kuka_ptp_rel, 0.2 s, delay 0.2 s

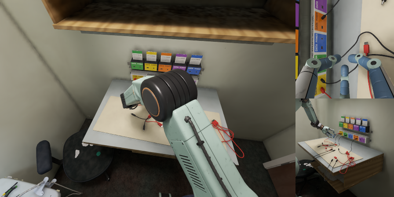R joints -40 50 89 100 -53 142, 583 265 934, 68 -41 -61, -43 45 -78, 18, tips 0 -17 147, 15 9 147, -15 9 147. Torso joints 306. Base. Head 8 50. Camera 46 221 1555, 64 9 -77, 14 -99 0

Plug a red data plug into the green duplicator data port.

PTP_REL {A1 -0.73, A2 0.46, A3 -3.03, A4 8.56, A5 -3.56, A6 -1.03}
GRIP(19.3)
